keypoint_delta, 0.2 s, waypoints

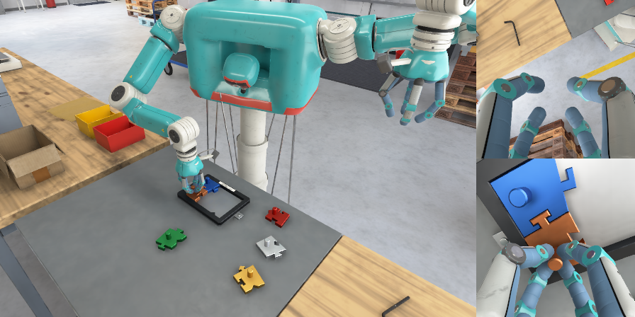R -146 645 768, 4 100 1, -37 2 -93, 8, tips 0 -12 122, 11 0 123, 0 9 122, -10 0 122. L 325 265 540, 0 100 0, -91 0 43, 35, tips 0 24 123, 24 0 123, 0 -24 123, -24 0 123. Base. Camera 680, 0 57 82, 100 0 0

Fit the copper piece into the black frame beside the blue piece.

R499502501498499492503499506t500519487i472498480m501475482r525498482 L500500500496500502504500498t500501500i500500500m500500500r500500500 B500500500
